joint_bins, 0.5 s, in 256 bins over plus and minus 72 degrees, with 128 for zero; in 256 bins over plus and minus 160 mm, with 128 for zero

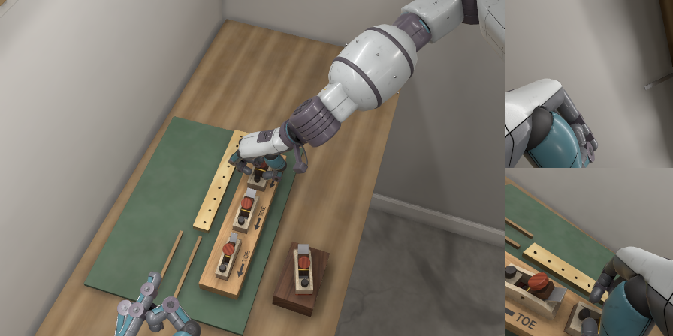R joints 100 61 -111 120 36 -55 76, 631 -239 80, 0 -1 -100, 100 7 0, 13, tips 23 34 133, 26 81 135, 9 54 93. L joints 15 46 4 132 61 -22 91, 603 222 432, 34 -93 17, -94 -34 -1, 0, tips 29 -54 100, 26 -60 154, 8 -54 93. Torso joints 534. Base. Camera 369 444 1130, 22 -54 -81, -92 -38 1

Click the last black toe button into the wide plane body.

128 127 129 126 130 128 127 26 128 128 128 128 128 128 128 128 128 128 128 128 128 128 128 128 0 128 128 128 128 128 128 128 128 128 128 128 128 128
